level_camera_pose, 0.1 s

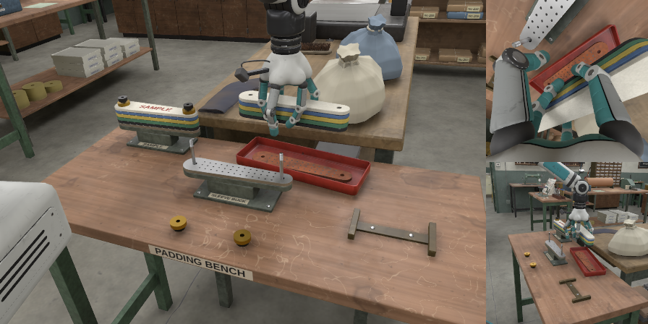R 69 380 782, -1 100 -1, 50 1 86, 105, tips 0 -55 147, 25 -9 151, 37 52 149, -37 51 149, -11 -6 148. Base. Camera 1333, -3 53 85, 100 6 0
R517595445499600499550501586105t500500500i500500500m500500500r500500500l500500500 B500500500

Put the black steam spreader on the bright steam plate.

R515595444499600499550501587090i499504499m498494500r503494500l502505499
